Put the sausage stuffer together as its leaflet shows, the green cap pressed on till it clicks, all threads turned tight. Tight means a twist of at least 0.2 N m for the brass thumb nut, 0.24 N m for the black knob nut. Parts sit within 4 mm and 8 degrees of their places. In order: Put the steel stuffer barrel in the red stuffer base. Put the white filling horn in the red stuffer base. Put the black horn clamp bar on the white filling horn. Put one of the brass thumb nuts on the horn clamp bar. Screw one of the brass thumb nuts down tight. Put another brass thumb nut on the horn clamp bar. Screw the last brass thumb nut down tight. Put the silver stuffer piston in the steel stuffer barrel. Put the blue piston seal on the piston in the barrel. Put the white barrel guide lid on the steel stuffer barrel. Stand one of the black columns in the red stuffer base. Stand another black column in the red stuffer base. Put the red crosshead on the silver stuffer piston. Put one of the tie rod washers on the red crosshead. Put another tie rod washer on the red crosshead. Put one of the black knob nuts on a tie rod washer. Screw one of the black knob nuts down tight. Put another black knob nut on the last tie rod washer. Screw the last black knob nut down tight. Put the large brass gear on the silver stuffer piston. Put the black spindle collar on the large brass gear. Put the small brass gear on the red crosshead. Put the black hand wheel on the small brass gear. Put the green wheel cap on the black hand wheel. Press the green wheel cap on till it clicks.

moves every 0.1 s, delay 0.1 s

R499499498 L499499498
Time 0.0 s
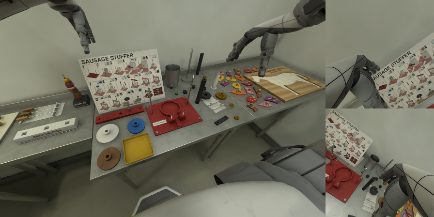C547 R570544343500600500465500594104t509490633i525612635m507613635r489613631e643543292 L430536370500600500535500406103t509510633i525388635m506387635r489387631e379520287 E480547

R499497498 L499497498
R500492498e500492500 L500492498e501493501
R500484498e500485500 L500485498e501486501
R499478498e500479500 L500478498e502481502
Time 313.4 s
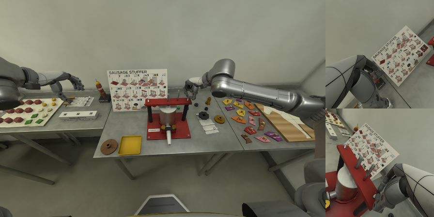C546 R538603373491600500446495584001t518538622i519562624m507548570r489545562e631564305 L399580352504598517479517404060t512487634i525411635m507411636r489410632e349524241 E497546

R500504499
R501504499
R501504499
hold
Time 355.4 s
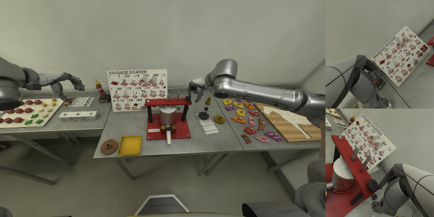C546 R543604376500600500450500587020t514524634i517574635m507547580r489544571e628562308 L399580352503598517479517404060t512487634i525411635m507411636r489410632e348524241 E497546

R481499501i500503501
R484499491i500503501
R482498487
R479498486t501507500
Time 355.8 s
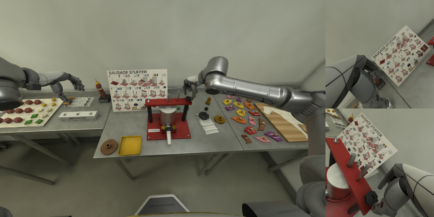C546 R537604377501600500450501587029t513516635i516577636m507547580r489544571e625563310 L399580351504599517479517404060t512487634i525411635m507411636r489410632e348524240 E497546

R478498487t502512500
R486499489t502513499e496499504
R496500490t502512499e500499500
R505500490t500501500e504500496
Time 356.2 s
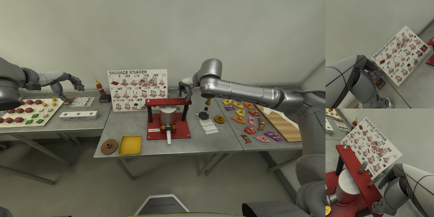C546 R531604373501600500451500587019t515526634i516577636m507547580r489544571e625564312 L399581352504598517479517404060t512487634i525411635m507411636r489410632e349525241 E497546

R508500490t500497500
R508499494
R506499499
R505499502t500499500
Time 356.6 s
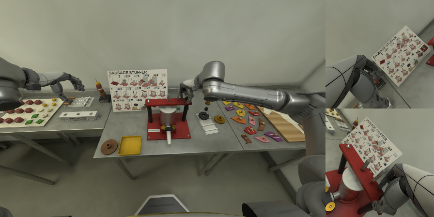C546 R532604370500600500451500587021t514525634i516577636m507547580r489544571e626564310 L399580352504598517479517404060t512487634i525411635m507411636r489410632e348525241 E497546

R505500503
R504499501
R503499499
hold
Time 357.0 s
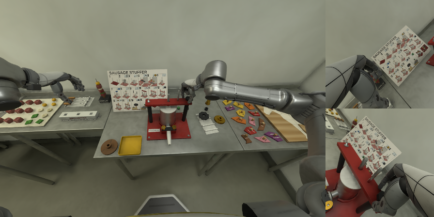C546 R534604371500600500451500587021t514525634i516577636m507547580r489544571e627564309 L399581352504598517479517404060t512487634i525411635m507411636r489410632e349525241 E497546

hold
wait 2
R500499499
R500499499
hold
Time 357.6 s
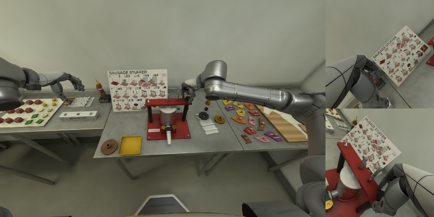C546 R534604371500600500451500587021t514525634i516577636m507547580r489544571e627564310 L399581352504598517479517404060t512487634i525411635m507411636r489410632e349525241 E497546

hold
R504499493
R507499488
R508499487
R507499489
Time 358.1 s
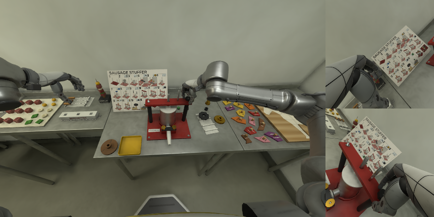C546 R536604368500600500451500587022t514525634i516579636m507547580r489544571e629563307 L399581352504598517479517404060t512487634i525411635m507411636r489410632e349525241 E497546

hold
R504500497i500492499
R505500499i500490498
R506500500i500489498
